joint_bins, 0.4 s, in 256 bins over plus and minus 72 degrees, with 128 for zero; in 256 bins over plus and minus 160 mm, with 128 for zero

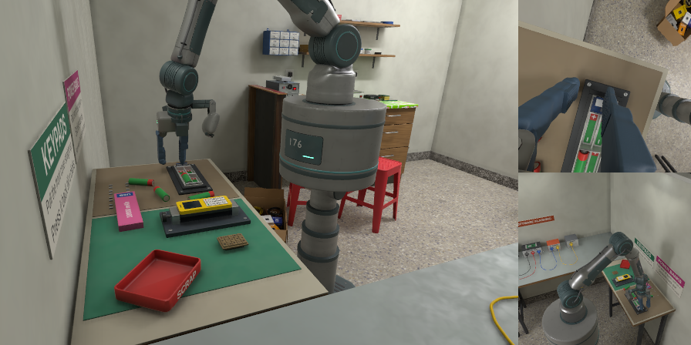R joints 20 48 112 -36 26 -53, 468 -224 34, -11 -23 -97, -91 40 1, 41. Torso joints 263. Base. Camera 1015 619 351, -69 -64 -34, -69 72 3

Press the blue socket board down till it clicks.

128 127 129 127 128 129 216 128 128 128 128
